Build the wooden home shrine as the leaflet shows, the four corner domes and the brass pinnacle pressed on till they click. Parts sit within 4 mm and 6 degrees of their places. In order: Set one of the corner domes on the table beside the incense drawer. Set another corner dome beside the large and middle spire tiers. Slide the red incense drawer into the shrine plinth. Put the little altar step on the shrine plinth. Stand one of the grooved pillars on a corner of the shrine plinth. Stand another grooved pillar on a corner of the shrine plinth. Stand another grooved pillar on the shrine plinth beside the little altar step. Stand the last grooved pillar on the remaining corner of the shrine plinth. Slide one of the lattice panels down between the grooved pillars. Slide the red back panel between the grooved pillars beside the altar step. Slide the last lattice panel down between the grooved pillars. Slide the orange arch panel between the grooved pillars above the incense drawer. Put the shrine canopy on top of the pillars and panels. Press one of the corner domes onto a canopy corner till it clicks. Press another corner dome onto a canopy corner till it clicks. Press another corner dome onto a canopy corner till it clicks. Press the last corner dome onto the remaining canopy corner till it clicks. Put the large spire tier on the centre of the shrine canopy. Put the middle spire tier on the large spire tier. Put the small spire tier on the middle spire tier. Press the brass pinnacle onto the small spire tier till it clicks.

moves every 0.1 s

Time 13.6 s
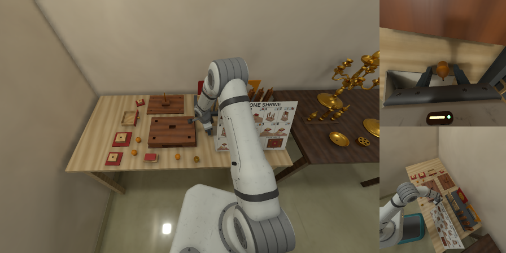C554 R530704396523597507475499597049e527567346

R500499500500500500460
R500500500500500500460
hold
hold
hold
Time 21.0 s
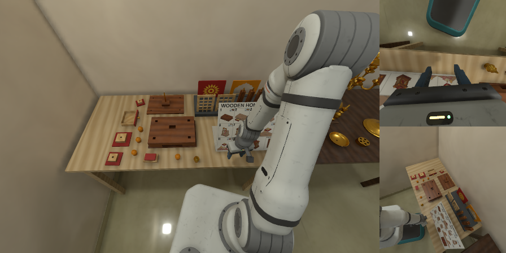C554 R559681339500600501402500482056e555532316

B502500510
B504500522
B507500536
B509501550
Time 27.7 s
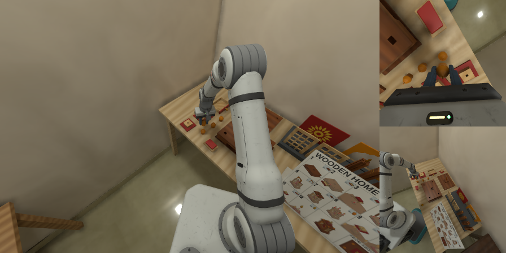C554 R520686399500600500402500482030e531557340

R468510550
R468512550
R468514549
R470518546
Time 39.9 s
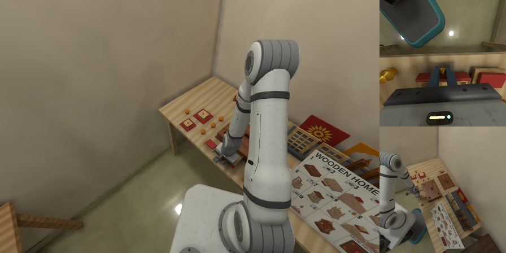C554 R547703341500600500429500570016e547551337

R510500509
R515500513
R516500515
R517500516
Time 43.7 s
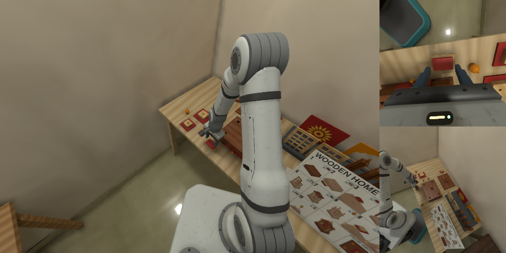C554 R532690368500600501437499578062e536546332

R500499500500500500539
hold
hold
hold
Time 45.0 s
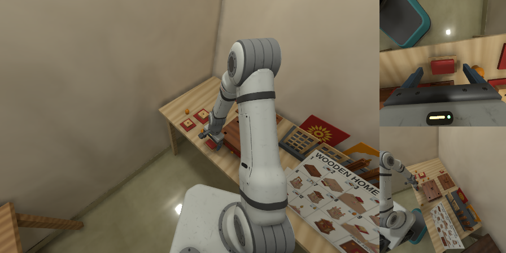C554 R532697368500600500437500578101e536551336

R500518500
R500511500
hold
hold
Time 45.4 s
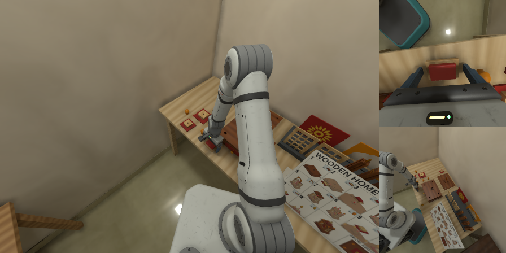C554 R532703368500600501437499578101e536555340

hold
R500500499500500500460
R500500499500500500460
R500500500500500500460
R500500500500500500460
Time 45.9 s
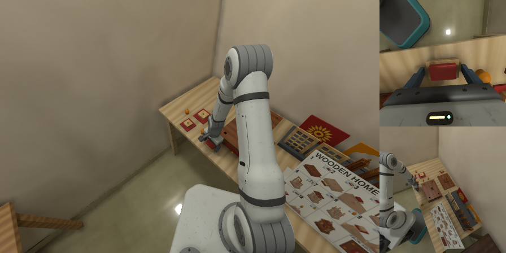C554 R532703368500600501437499578087e536555340

R500500500500500500460
R500500500500500500460
R500500500500500500490
R500500500500500500490
R501494500500500500490
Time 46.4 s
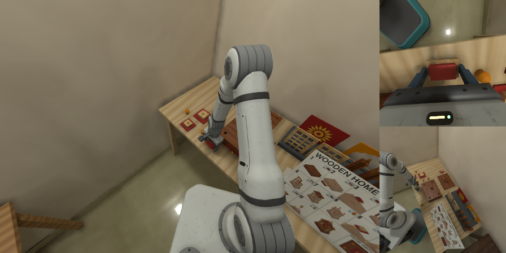C554 R532703368500600501437499578079e536555340

R503483500
R510469501
R518457503500499500500
R530457506
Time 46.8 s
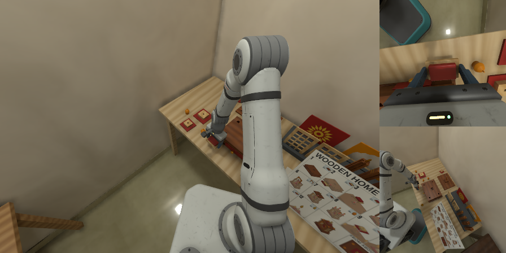C554 R537691368500600501437499577079e540546332

R543467507500499500500
R552481509500498500500
R557492510
R559498510500499499500
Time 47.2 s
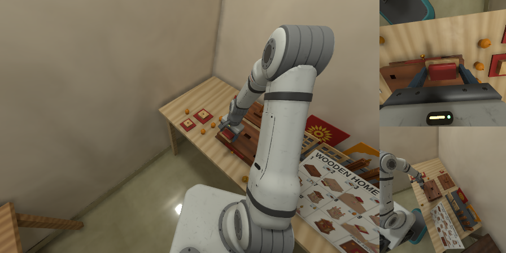C554 R558681372499600501435499576079e553541327

R560500510500498499500
R556501509
R550501509500499499500
R537505506500499499500
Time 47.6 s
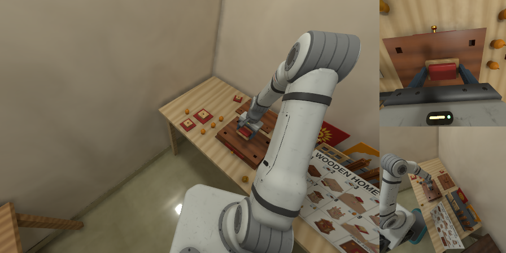C554 R582681375500600501433500575079e567544327

R521509504
R508510502
hold
hold
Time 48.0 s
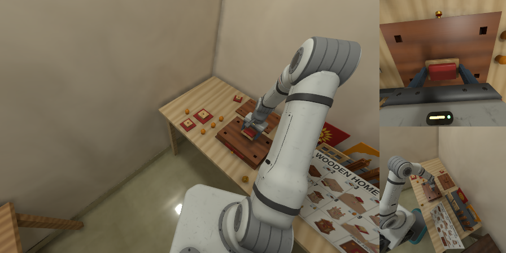C554 R588684376500600501433500574079e570548329

hold
hold
hold
R500502499
R500504499
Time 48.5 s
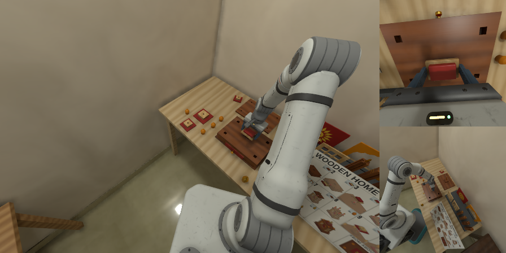C554 R588685376501600501433500574079e570548329

R500506500
R500505500
R499505500
R500505500
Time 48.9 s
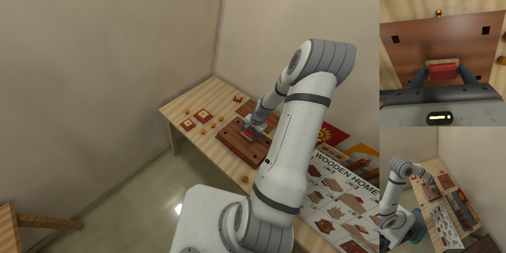C554 R587687376501600501433500574079e571549331

R500505500
R500505500
R500505499
R500504500
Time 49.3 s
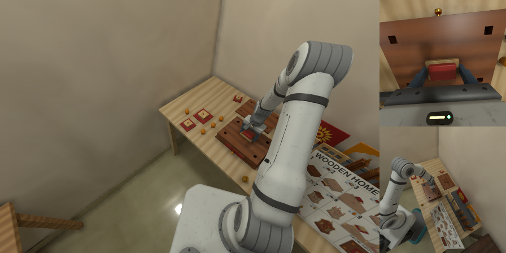C554 R587690376501600501433500574079e571551332

R500502500
hold
hold
R500500500
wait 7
R500500500500500500513
hold
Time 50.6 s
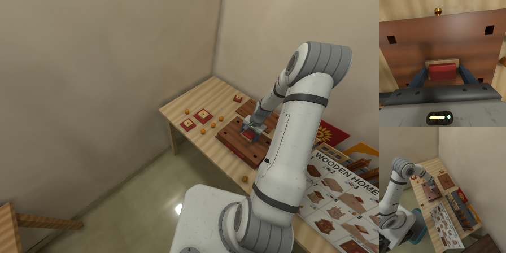C554 R587690376500600501433500574079e571551332

hold
hold
R500497500
R500487500
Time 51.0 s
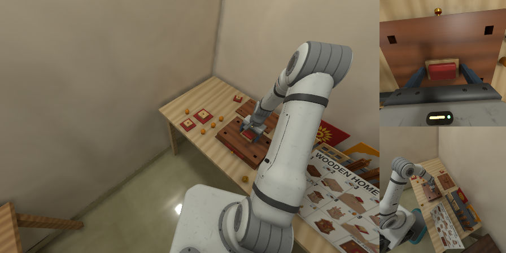C554 R587689376500600501433500574092e571551332

R502477499
R508474494500503500500
R517474490500508500500
R530472484500513500500
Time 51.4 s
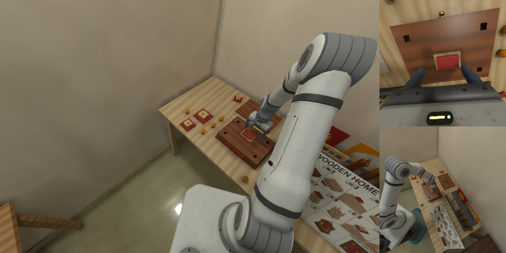C554 R593678373501600501439500579092e571544325

R540469479500517500500
R545468475500519500500
R546467474500520500500
R546467475499520500500
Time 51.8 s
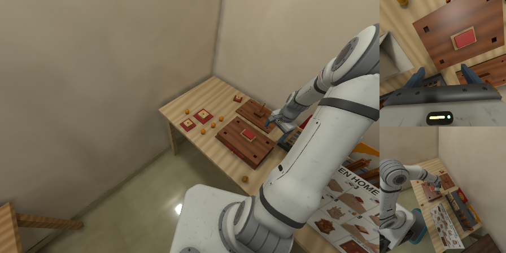C554 R612664363500600501464499593092e578536312

R547467475499520500500
R547468475500520500500
R547468474500521500500
R548471474499521500500
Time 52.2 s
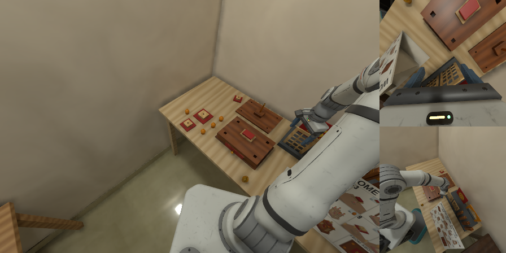C554 R632650352500600501494499600092e583532301

R550476474499522499500
R553486472500522499500
R554494470500523500500
R555498470500524500500
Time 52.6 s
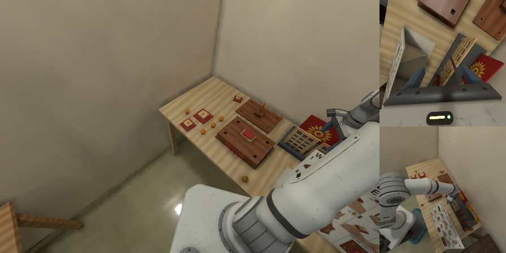C554 R655644339500600501528499596092e591533294

R555499471499524500500
R555499471499523499500
R554499471500523499500
R550499473500522499500
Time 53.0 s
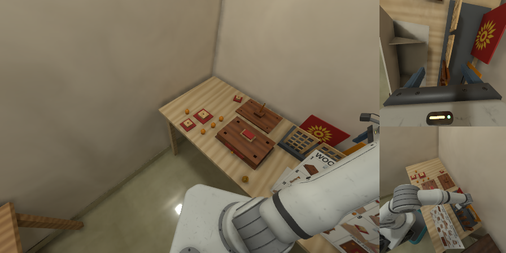C554 R678644326500600501560499580092e604540290

R544500476500519500500
R533500483500514500500
R521500489500509499500
R509499494500504499500
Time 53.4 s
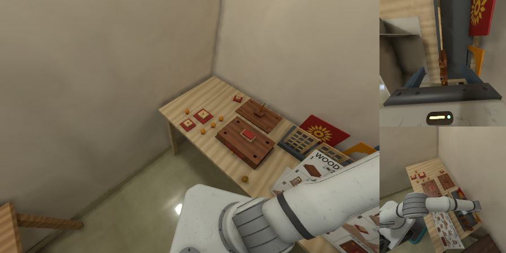C554 R691644319501600501574499568092e612546287

hold
R500500500
hold
R500501500
R500507500
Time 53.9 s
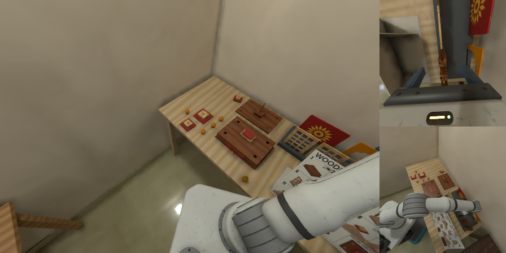C554 R691644319501600501574499568092e613547287

R500515500
R500524500500501500500
R500529500
R500528500
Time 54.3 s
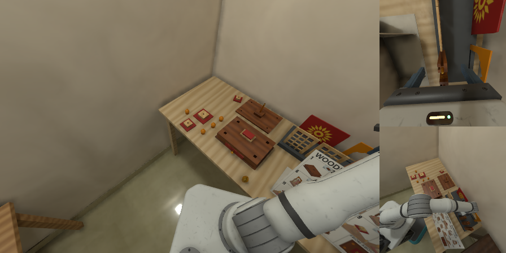C554 R691655319501600500574499567092e615550288

R500524500
R500518500
R500512500
R500506500
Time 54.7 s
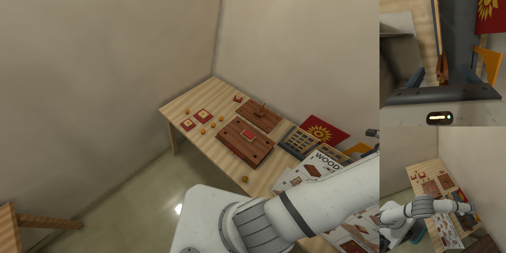C554 R691662319501600500574499567092e618553289

hold
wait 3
R500500500500500500460
R500500499500500500460
R500500499500500500460
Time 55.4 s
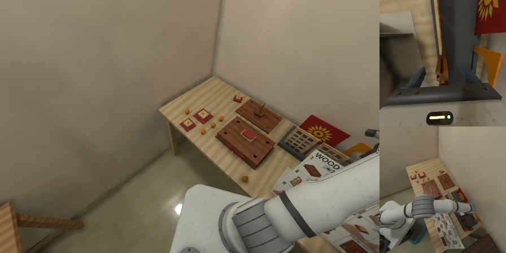C554 R691662319501600501574499567084e618554289

R500499500500500500460
R499499500500500500460
R500500500500500500460
R500500500500500500460
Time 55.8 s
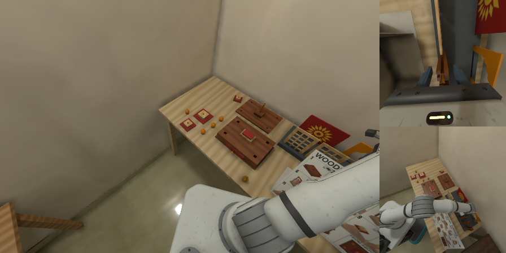C554 R691662319501600501574499567048e618554289

R500500500500500500460
R500500500500500500461
hold
R500500500
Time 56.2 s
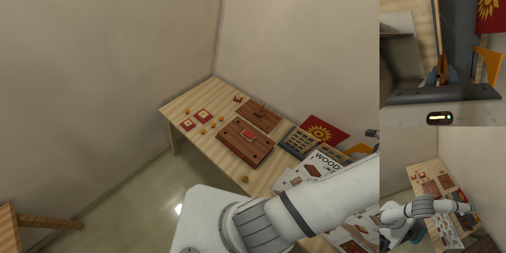C554 R691662319501600500574499567026e618554289

hold
R500498500
R500490500
R500480500
R500471500
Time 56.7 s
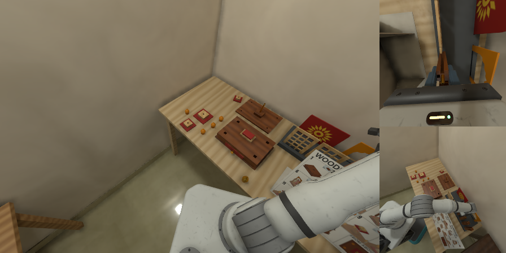C554 R691658319501600500574499567026e617552289

R500464500
R500453500
R499443500
R499438500
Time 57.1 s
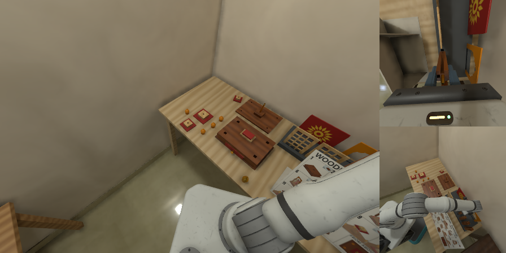C554 R691638319501600501574499567026e611545286

R497439501
R490443506
R479450513
R464467521
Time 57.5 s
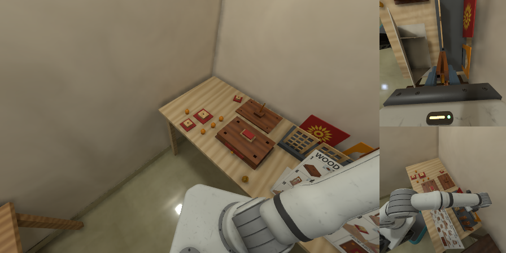C554 R688616321501600501574499567026e602537285

R453486527
R448502531
R448511531
R449518530
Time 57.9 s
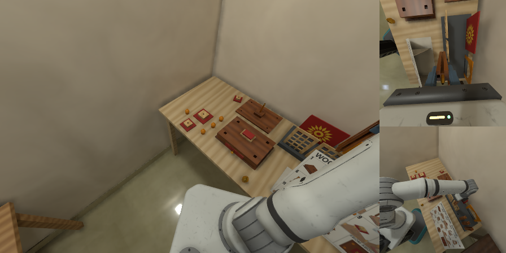C554 R665613334501600500574499567026e589529287

R451523529
R452526528
R453528527
R453528527
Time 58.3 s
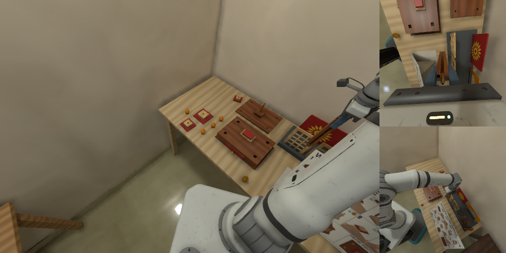C554 R645624347501600501574499567026e581527291

R453529527
R453529528
R454528527
R459525524
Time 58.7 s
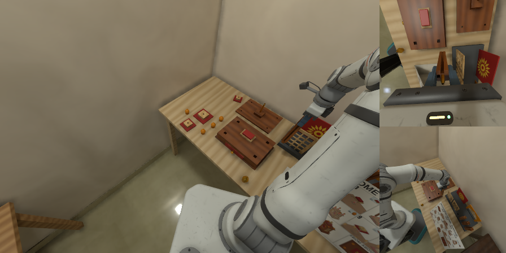C554 R627635358501600501574499567026e575528298

R466523519
R479520512
R491516506
R498508501
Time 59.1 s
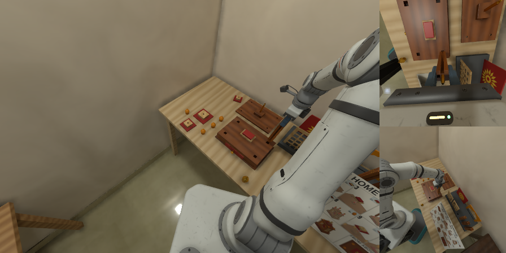C554 R615646365501600501574499567026e574530303

hold
hold
R500500500
R500500500
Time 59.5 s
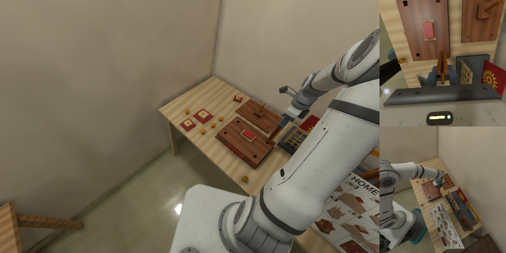C554 R614646365501600501574499567026e574530304

R500501500
R500503500
R500505499
R500505500
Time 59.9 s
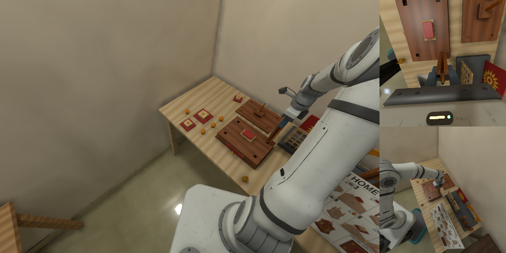C554 R614648365501600501574499567026e574530304

R500504500
R500504500
R500505500
R500505500
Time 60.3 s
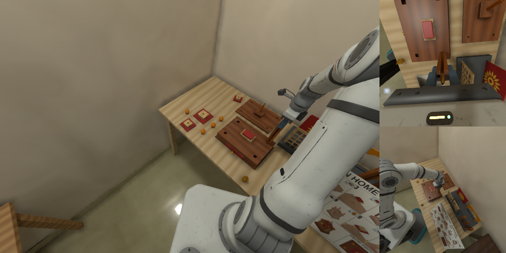C554 R614650365501600501574499567026e575531305

R500505500
R500505500
R500505500
R500505500
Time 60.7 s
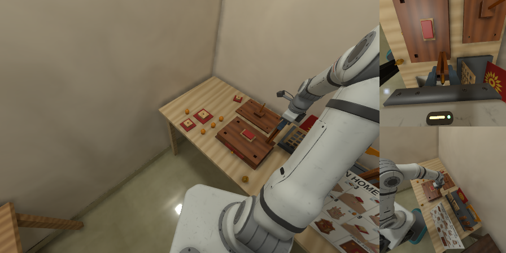C554 R614652365501600501574499567026e576532306

R500505500
R500505500
hold
R500501500
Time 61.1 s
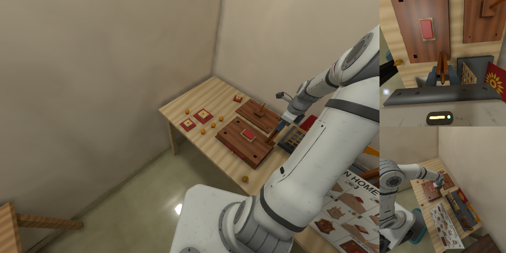C554 R615654365501600501574499567026e577533307

hold
hold
R499501500500500500515
hold
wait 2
